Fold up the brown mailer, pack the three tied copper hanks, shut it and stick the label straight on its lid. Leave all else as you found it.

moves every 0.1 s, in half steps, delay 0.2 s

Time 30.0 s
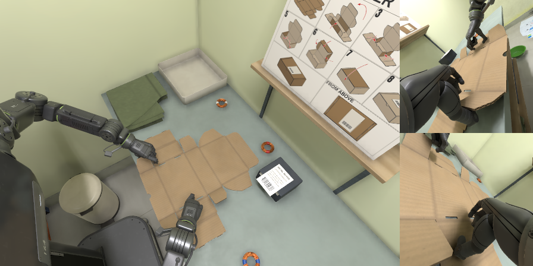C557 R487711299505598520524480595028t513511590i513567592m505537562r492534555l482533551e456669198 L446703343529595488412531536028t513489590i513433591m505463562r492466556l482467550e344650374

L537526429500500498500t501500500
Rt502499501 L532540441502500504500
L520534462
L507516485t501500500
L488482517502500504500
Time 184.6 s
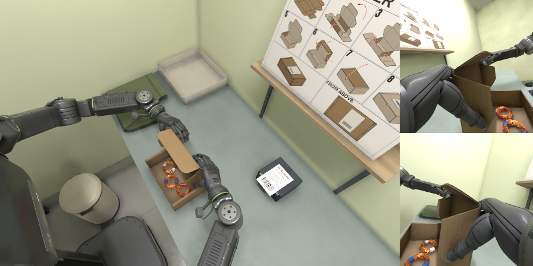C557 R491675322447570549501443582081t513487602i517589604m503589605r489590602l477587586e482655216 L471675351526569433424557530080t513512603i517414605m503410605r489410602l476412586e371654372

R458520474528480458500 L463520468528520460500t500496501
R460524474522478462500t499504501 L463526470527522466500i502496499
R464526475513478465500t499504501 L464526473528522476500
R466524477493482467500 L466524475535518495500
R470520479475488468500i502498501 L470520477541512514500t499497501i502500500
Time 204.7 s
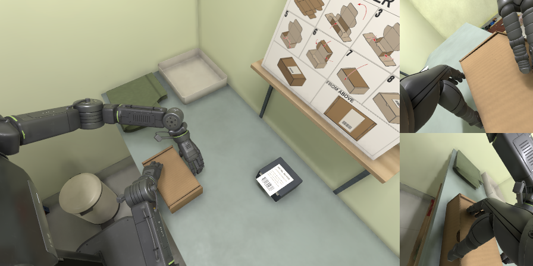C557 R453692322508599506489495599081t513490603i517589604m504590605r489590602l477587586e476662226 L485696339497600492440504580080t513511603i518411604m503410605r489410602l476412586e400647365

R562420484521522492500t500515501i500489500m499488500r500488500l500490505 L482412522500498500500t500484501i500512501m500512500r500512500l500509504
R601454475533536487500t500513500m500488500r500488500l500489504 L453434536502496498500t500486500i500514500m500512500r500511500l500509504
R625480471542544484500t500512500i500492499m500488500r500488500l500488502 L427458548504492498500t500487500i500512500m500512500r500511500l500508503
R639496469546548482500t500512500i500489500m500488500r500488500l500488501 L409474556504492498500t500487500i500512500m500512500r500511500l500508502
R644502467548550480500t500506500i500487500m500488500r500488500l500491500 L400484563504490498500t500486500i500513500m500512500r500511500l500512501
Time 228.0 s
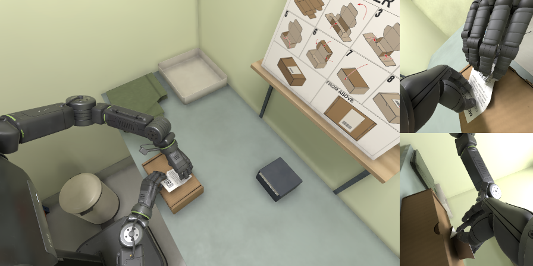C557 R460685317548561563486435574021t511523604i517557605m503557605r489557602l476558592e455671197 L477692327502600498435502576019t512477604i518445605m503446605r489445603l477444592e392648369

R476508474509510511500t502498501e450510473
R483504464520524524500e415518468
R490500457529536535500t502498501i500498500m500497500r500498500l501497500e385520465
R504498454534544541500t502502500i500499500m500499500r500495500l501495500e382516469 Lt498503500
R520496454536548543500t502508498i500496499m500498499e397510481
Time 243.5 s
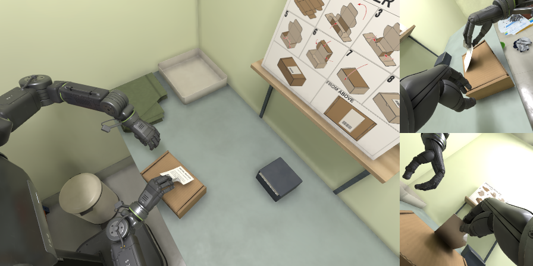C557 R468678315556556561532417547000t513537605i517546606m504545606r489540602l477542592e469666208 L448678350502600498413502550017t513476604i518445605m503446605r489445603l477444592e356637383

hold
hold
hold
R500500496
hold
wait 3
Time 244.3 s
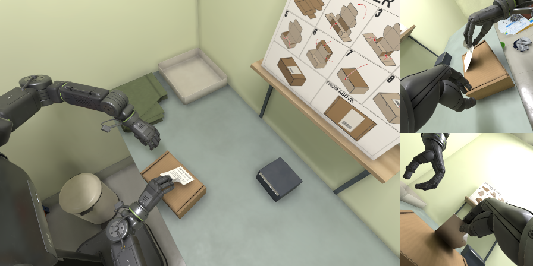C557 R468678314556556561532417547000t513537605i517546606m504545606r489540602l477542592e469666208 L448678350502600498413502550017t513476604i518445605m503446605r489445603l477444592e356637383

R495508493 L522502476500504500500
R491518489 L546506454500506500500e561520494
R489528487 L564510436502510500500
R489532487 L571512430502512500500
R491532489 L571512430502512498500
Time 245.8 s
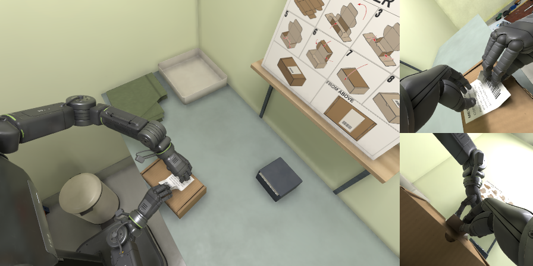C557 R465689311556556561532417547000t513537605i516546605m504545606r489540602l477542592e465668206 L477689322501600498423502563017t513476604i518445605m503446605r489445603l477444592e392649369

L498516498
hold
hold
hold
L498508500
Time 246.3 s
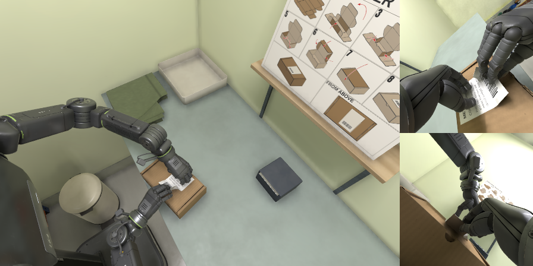C557 R465689312556556561532417547000t512537605i516546605m504545606r489540602l477542592e465668206 L477691322502600499423502563018t513476604i518445605m503446605r489445603l477444592e392650368

hold
hold
R500496500t500507497i500495498m500497498
R502494502t501500500i500499500m500499500
R502492502t500499500i500501500m500501500r500501500l500501500
R502490504t500499500i500502500m500502500r500502500l500502500
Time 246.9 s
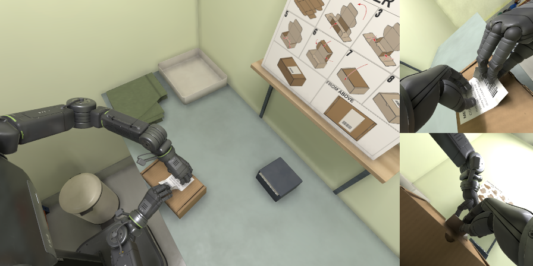C557 R465689312556556561532417547000t513536605i517546606m503545605r489540602l477542592e465668207 L477691322502600499423502563017t513476604i518445605m503446605r489445603l477444592e392650368

R502490504t500498500i500503500m500503500r500503500l500503500
R502490504t500498500i500503500m500504500r500504500l500504500 Lt499500501
Rt500490499i500508500m500508500r500509500l500512500
Rt500484498i500512500m500512500r500518501l500514500
Rt500483497i501510500r500515500
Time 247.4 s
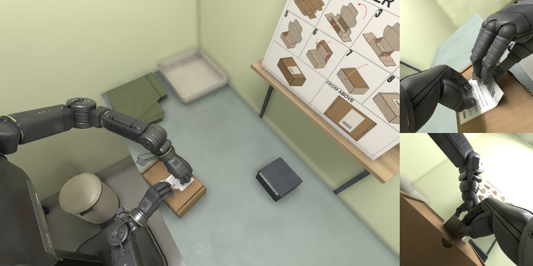C557 R466687313556556561532417547007t512530605i517550606m503550605r489545602l477547592e465668207 L477691322502600499423502563017t513476605i518445605m503446605r489445603l477444592e392650368

Rt500486497i501505500l501507500
Rl500505500
Rt500501501
Rt500505502
Rt500506502
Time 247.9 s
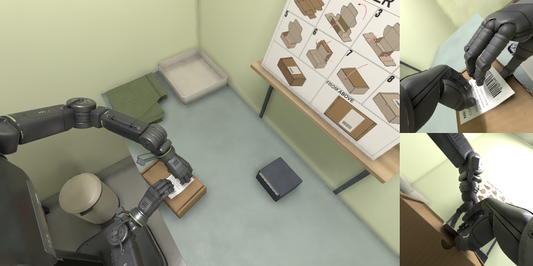C557 R466687313556556561532417546034t513512602i518560606m503560606r489560602l477561592e465668207 L477691322502600499423502563017t513475605i518445605m503446605r489445603l477444592e392650368

Rt500504501 Lt499501500
hold
R500500500
Lt499501500
hold
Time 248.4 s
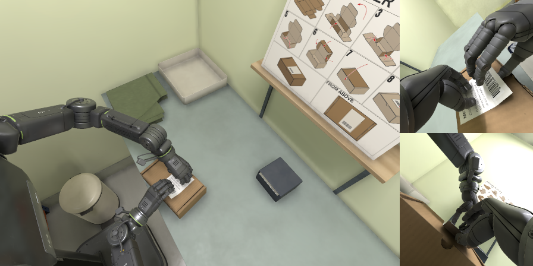C557 R466687313556556561532417547029t513518604i518560606m503560606r489560602l477562592e465668207 L477691322502600499423502563017t513476605i518445605m503446605r489445603l477444592e392650368

R500500500
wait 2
R494498495
R491498489
R485498485
R485498485
R489498489
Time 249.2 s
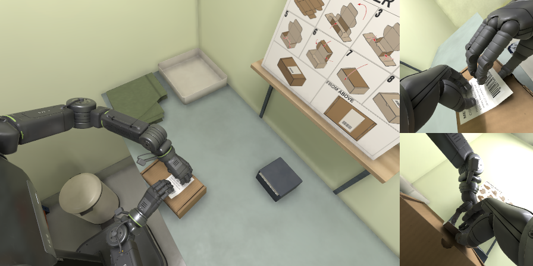C557 R465687311556556561532418547028t513519604i518560606m503560606r489560602l477562592e465668206 L477691322502600499423502563017t513476604i518445605m503446605r489445603l477444592e392650368

hold
hold
hold
R491500489
R482498478t500503500i500496500m500496500r500497500l500498500e482504478
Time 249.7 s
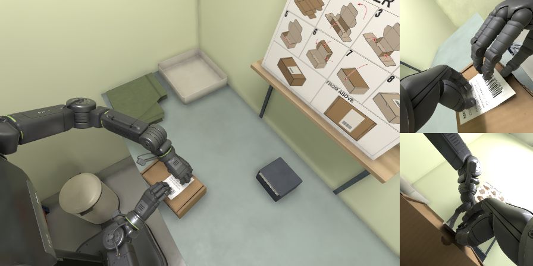C557 R464687310556556561532417546028t513519604i518560606m503560606r489560602l477562592e464668205 L477691322502600499423502563017t513476604i518445605m503446605r489445603l477444592e392650368

R481496466t500505500i500494500m500494500r500495500l500496500e481500466
R488494457500500502500i500494500r500495500
R509492449505502509500t500505500r500496500l500495500
R529492444512504517500t500504499i500497499m500498499
R553494447521508530500t500501500i500499500m500499500
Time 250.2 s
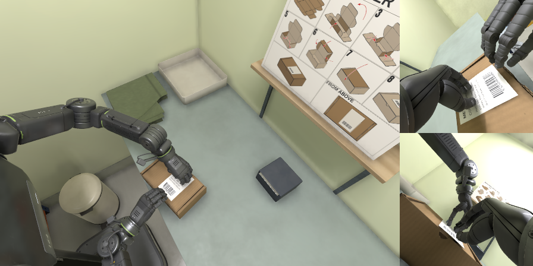C557 R461686303555557561533418546017t513524605i518553606m503554606r489555602l476557592e462667198 L477691322502600499423502563017t513476604i518445605m503446605r489445603l477444592e392650368

R568496454528510543500t500501500
R575500467530510545500i500501500
R574502483526508541500
R567504512518506528500e524486506
R559506538e521502530
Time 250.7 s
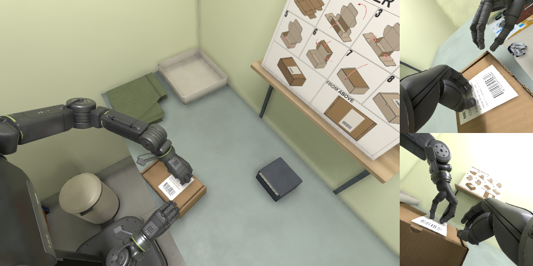C557 R474686294543558569557423529014t513526604i518553605m503553606r489553602l476555592e466659189 L477691322502600499423502563018t513476604i518445605m503446605r489445603l477444592e392650368

R544512544e515512537
R531518537e507514533
R514524521
R505524511
R500518504
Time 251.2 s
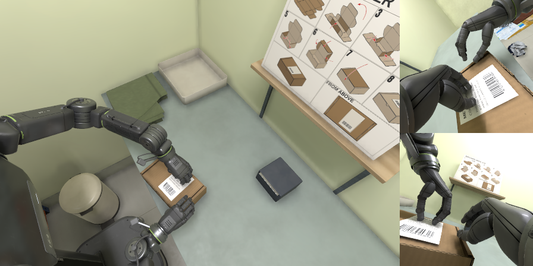C557 R483689301541558571562426525015t513526604i518553605m503553606r489553602l476555592e468660194 L477691322502600499423502563018t513476604i518445605m503446605r489445603l477444592e392650368

R498510500500500500500
R498506500
Rt499497501
Rt499496501
Rt498495501
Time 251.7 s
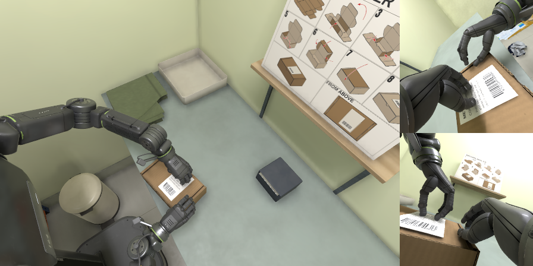C557 R483691302541558571562426525011t514529604i518553605m503553606r489553602l476555592e468661195 L477691322502600499423502563017t512476604i518445605m503446605r489445603l477444592e392650368

Rt498494501 L494508495t500498500i499503500m500501500r500504500l500504500
Rt498493501 L487508489t500495499
Rt498492501 L480508482t501490498i499505499m500502500
Rt498492502 L476508478t504484496i500507498m500503499
R500502500t498491502 L472508473m500503499
L471508471t503496499i500502499m500501500r500504500l500503500
Rt497490502 L471504471t501500500i500501500m500501500r500501500l500499500
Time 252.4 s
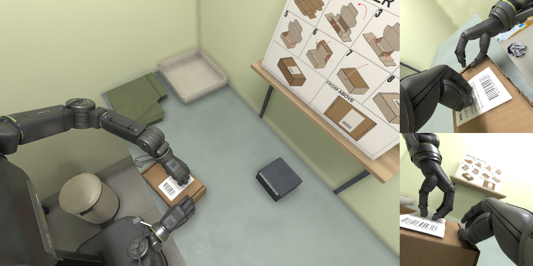C557 R483691302541558571562426525012t513529604i518553605m503553606r489553602l476555592e468661195 L474692319502600499423503563003t512465602i517451604m503449604r489449603l477448592e390652368

L469502471t500499500i500501500m500501501l500499500
Rt497489502 L469502471t501497499i500502500
L471502471t501496498i500503499m500501500
L474504476t500499500i500501500m500499501r500498500l500498500
Rt497488501 Lt500511503i500491502m500490502r500491500l500491501
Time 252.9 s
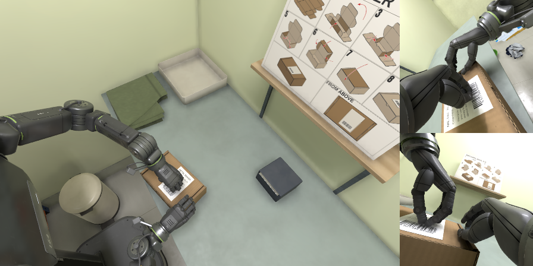C557 R483691302541558571562426525012t513528604i518553605m503553606r489553602l476555592e468661195 L468692313502600499423503563000t513463601i517453604m503452604r489450603l477447592e387654368

Rt496488501 Lt499524504i500482502m500485502r500487500l500487501
Rt496487501 Lt499527502i500478501m500480501r500484500l501488500
Lt499526501i500479500m500483501r500488499l500489499
Rt496487502 Lt500523499i500488499m500486499
Lt500519499i500497500m500491499
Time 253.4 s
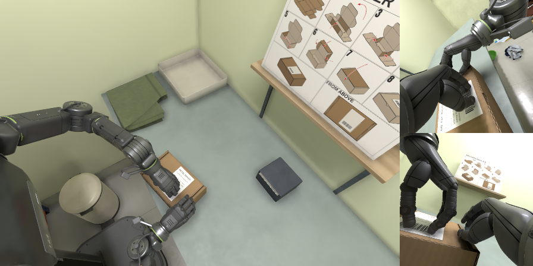C557 R483691302541558571562426524013t513527604i518553605m503553606r489553602l476555592e468661195 L466692310502600498423503563031t513479604i517435606m503436605r489435603l477434593e386654368

Rt496486502 Lt500515499i500502500m500494499r500499500
Lt500511500m500502501
Rt495486502 Lt500507500m500505501
Rt495485502 L496504502t500504500m500500501
Lt500490501i500504500m500502500
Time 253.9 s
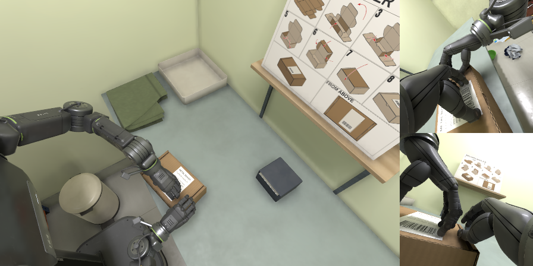C557 R483691302541558571562426524013t513527604i518553605m503553606r489553602l476555592e468661195 L466692310502600499423502563059t513500603i517430605m503425605r489430602l477428592e386654368

L496504500t500482501i500507500m500504500
Rt495484501 Lt501480500i500508500
Lt501481500m500505500
L500504498t501483499i500505499m500504500r500506500l500506500
Rt496483501 L508504503t501486499i500501499m500503500
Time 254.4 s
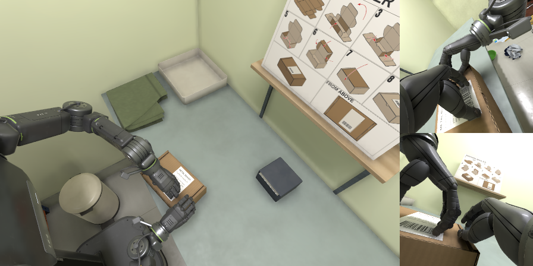C557 R483691302541558571562426524013t512527604i518553605m503553606r489553602l476555592e468661195 L465692311502600499423502563049t512495604i517437605m503428605r489430602l477428592e386654368

L519504514t501490500i500498500m500501500
L530502525t500493500i500496501m500499501
Rt497483502 L535502533t498494500i500496501
L537502536t496495500m500498501
Rt497483502 L537502536t496496500i500498500
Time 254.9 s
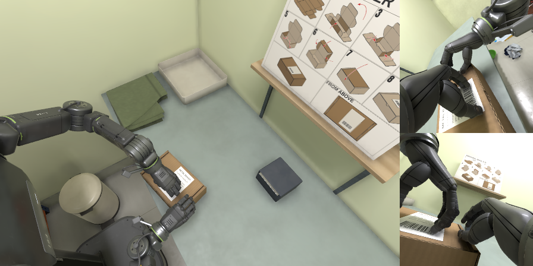C557 R483690302541557571562426524014t512526604i518553605m503553606r489553602l476555592e468661195 L468692313501600499422502563048t517495605i517437605m504431605r489436602l477434592e388653368

L537502536m500498500
Rt496482501 L537502536t496497500i500498500
L537504536t497495500i501500500
L535502537t497490500i500502500m499500500e520484500
L529504531t497485499i500505499m500502500
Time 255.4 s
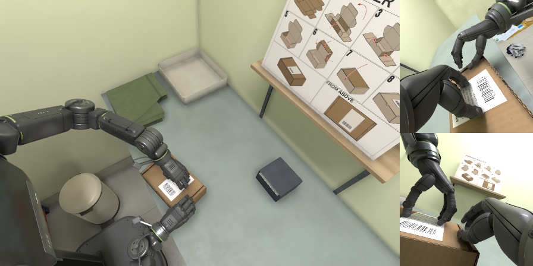C557 R483690302541557571562426524014t513526604i518553605m503553606r489553602l476555592e468661195 L475692320501600498423502563051t516496605i517434605m504429605r489436602l477434592e392651368

L518504520t497485499
Rt496482502 Lt496487499
Lt495491500i500499501m500499501
Lt495493500i500497501
Lt495495500
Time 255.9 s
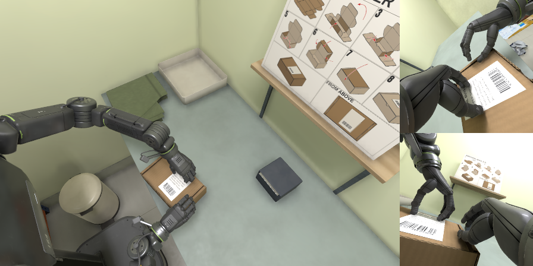C557 R483690302541557571562425524014t512526604i518553605m503553606r489553602l476555592e468661195 L479692325501600499422502563047t518494605i517438605m504431605r489436602l477434592e394649368

Lt495494500
Lt495488499i500502499m499499500
Lt496483499i500505499m499500500
hold
Lt496483499m500501500
Rt497481501
hold
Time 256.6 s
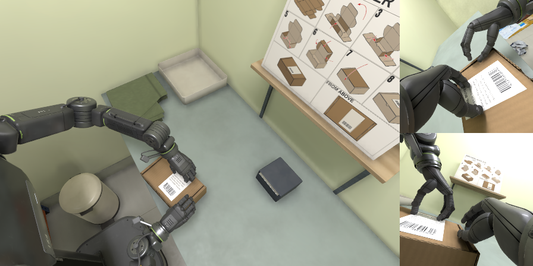C557 R483690302541557571562425524014t512526605i518553605m503553606r489553602l476555592e468661195 L479692325501600499422502563045t518494605i517441604m503431605r489436602l477434592e394649368

Lt498484498i500505500m500506500r500504500l500504500
Lt499487498i500506500m500507500r500507500l500506500
L500504500t499488497i500506499m500507499r500507500l500506500
Lt499491498i500506499m500506500r500507500l500506500
Lt500494499i500505499m500506500r500505500l500505500
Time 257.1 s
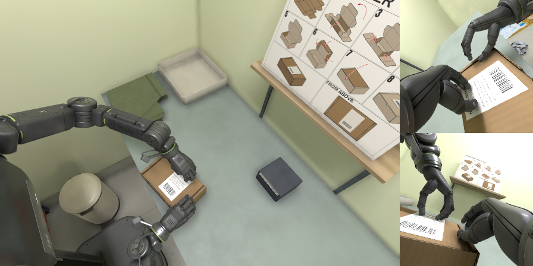C557 R484690302541557571562426524014t513526604i518553605m503553606r489553602l476555592e468661195 L480692325502600499423502563021t514475603i517446604m503436604r489441602l477439592e394649368

R498500500500500500500 L498498500m500505500r500504500l500504500
Rt495482501 Lt500497500i500504500m500505500r500504500l500504500
R498500500t495482501 Lt500497499m500504500l500503500
Lt500496499i500504500m500504500
Rt496484501 Lt500496499i500504499m500504500
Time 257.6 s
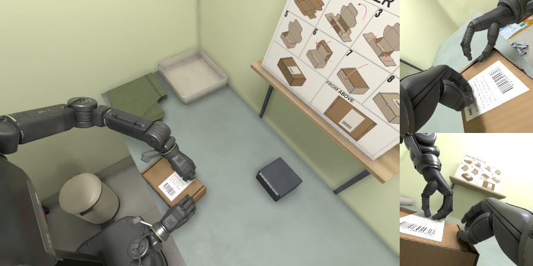C557 R484690302541557571562426524016t513524604i518553605m503553606r489553602l476555592e468661195 L480692324502600498423503563007t514467602i517452603m504443604r489448602l477446592e394649368

Rt496485501 L498500500
Lt500497499m500503499
Rt496486501 Lt499508503i500495502m500500501
Rt496487501 L498500502m500498501
L498500502t499503502i500499501m500499501
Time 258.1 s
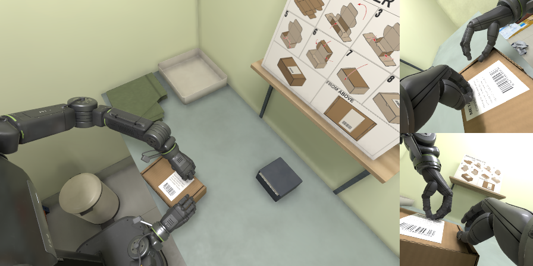C557 R484690302541557571562426524017t513524604i518553605m503553606r489553602l476555592e468661195 L480692325502600498423502563001t514465601i518454604m504449604r489449602l477447592e394649368

Rt496488501 Lt501493498i500503499m500501500
Lt501489496i500506498m500503499
hold
Rt496489501 Lt500495498i500502499
Lm500501500
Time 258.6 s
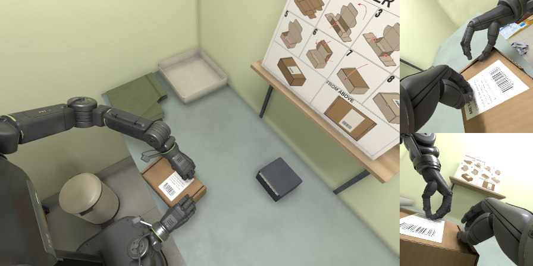C557 R484690302541557571562426524017t512524604i518553605m503553606r489553602l476555592e468661195 L480692325502600498423503563000t513463601i518455604m504450604r489449602l477447592e393649368

Rt497490501 Lt499509504i500495502m500499502
R498498500 L498496500
R498490500t497491501 L498488500
R498482500 L498480500t500505501i500497500
R498478500t498493501 L498472498
R506468501t499490500i500507500m500507500r500507500l501507500 L490462501t500505500i500496500m500496500r500496500l500496500
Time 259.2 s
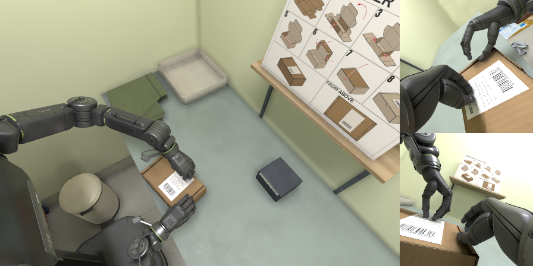C557 R484689302541558571562426524021t511520605i518553605m503553606r489553602l476555592e468660195 L480690325502600498423502563009t512471605i518450606m504449605r489449602l477447592e393648368

R520452502t502493499i500512500m500512499r501510500l500510500 L477448510t500510500i500490500m500491500r500491500l500492500
R536442499t503503499i500505500m500505500r500505500l500505499 L457444526500498500500t500514500i500486500m500487500r500485500l501489500
R547442496t502501499i500506500m500506500r500507500l500507499 L438456544500496500500t500517500i500483500m500483500r500483500l499483500
R555448491500502500500t501496500i500509500m500509500r500510500l500510500 L420470559500494500500t500517500i500483500m500484500r500486501l500483499
R560458483t501488500i500515500m500515500r500513500l501512500 L414480566500494500500m500488500r500488500
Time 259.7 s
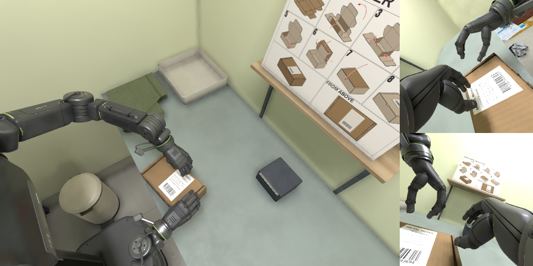C557 R489679302541558571562426524034t512514605i518561605m503561605r489562602l477563592e471656193 L475681329502600499422503562037t512485605i518435605m503436606r489435602l477434593e388645373

R564464478r500511500l501508499e526452476 L409482568500494500500l500495498
R567468472r500507500 L409482568500494502500
R569468470500500500500l500503499 L409482568500494502500
R571470470t500499500l499503499 L411482568500492502500t500501500l500501501
R569470472 L411482570
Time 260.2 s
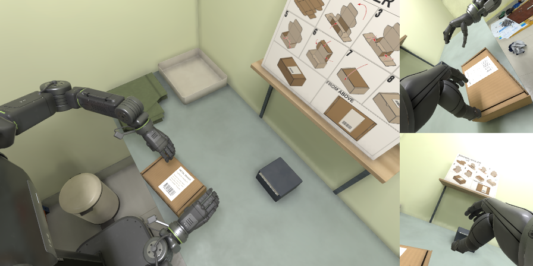C557 R503672297541558571563426524061t513503605i518576605m503576605r489577602l477576591e476646188 L457677343503600499419503559060t512497605i518424605m503424606r489423602l477423590e367639381

R569470472l500501500 L409484570500494500500
R556474477 L424486557500494500500l500499500
R536484483 L453492534
hold
hold
